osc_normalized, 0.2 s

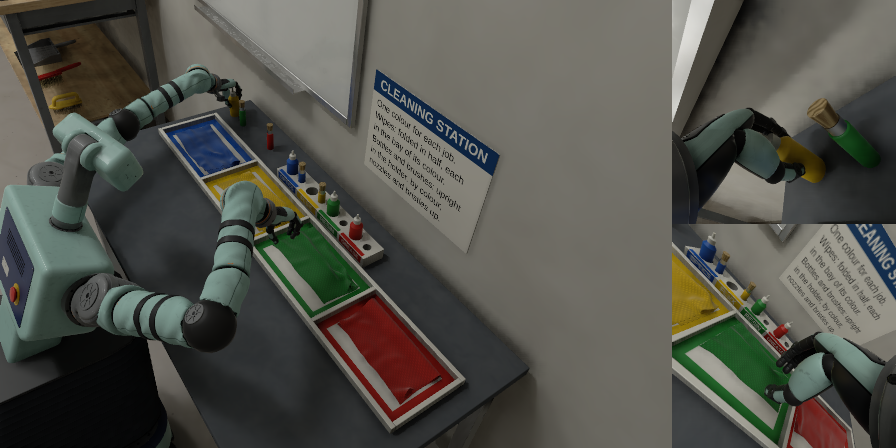R 568 -252 158, 7 0 -100, 100 -1 7, 27, tips 13 19 104, 18 59 105, 3 59 105. L 840 504 56, 28 10 -96, -90 -33 -30, 31, tips 13 -16 104, 18 -59 105, 3 -59 105. Base. Camera 79 -1031 1066, 47 56 -68, 81 -59 7

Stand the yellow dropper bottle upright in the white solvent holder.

[0.000, 0.000, 0.000, 0.000, 0.000, 0.000, 0.33, 0.000, 0.000, 0.000, 0.000, 0.000, 0.000, 0.000, 0.000, 0.000, 0.000, 0.000, 0.000, 0.000, 0.000, 0.000, 0.60, 0.002, 0.001, 0.004, 0.001, 0.001, 0.002, 0.000, -0.007, 0.005, 0.000, 0.000, 0.000]
